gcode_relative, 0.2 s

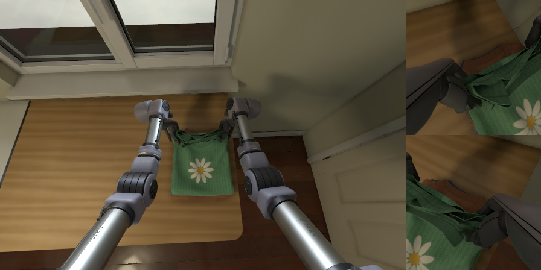R 509 -95 87, -69 37 -62, 71 19 -67, 4, tips 14 34 125, 21 53 126, 5 52 126, -11 47 121, -28 48 110. L 507 102 87, -69 -38 -62, -71 20 68, 4, tips 14 -33 126, 21 -52 126, 5 -52 127, -11 -48 123, -28 -49 109. Base. Camera 216 -2 893, 36 -1 -93, -4 -100 0

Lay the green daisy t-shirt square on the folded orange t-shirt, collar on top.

T1 G91 G1 X-1.2 Y0.0 Z-5.0 A-0.2 B-0.1 C0.5 S0.0
T2 G91 G1 X-1.1 Y-0.3 Z-5.2 A0.4 B0.0 C-0.2 S0.0
